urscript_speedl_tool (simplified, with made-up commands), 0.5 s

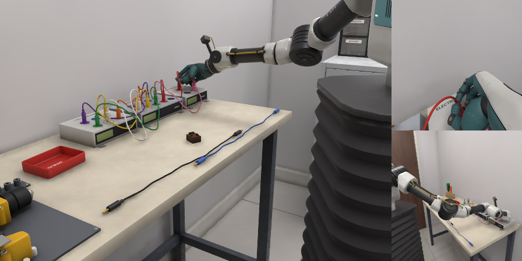R -74 318 1443, -77 60 -23, -29 -2 96, 0, tips 20 36 105, 20 54 106, 7 44 66, -10 40 59, -21 41 53. Base. Camera 390, 0 33 94, 100 1 0

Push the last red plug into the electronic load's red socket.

speedl(in_tool([0.026, 0.008, -0.015, -0.01, 0.03, -0.02]), a=5)
rq_move(255)
set_thumb([0.000, 0.000, 0.000])
set_index([0.000, 0.000, 0.000])
set_middle([0.000, 0.002, -0.004])
set_ring([0.000, 0.003, -0.005])
set_little([0.000, 0.002, -0.003])
set_base([0.000, 0.000, 0.000])
